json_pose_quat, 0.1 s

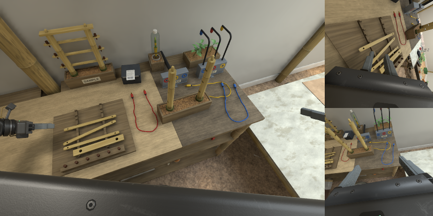R 423 -452 399, 69 37 -61, 48 -88 0, 110. L 399 551 141, 43 -60 -67, -29 -80 53, 29. Base. Head 5 57. Camera 120 6 795, 54 4 -84, 8 -100 0
{"right": {"position": [0.423, -0.452, 0.399], "rotation": [0.107, -0.871, -0.221, -0.426], "gripper": 0.110}, "left": {"position": [0.399, 0.551, 0.141], "rotation": [0.310, 0.912, -0.069, 0.260], "gripper": 0.029}, "base": [0.000, 0.000, 0.000], "head": [0.081, 0.999]}

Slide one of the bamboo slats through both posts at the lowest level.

{"right": {"position": [0.423, -0.452, 0.398]}, "left": {"position": [0.401, 0.559, 0.136], "rotation": [0.298, 0.902, -0.152, 0.273]}}
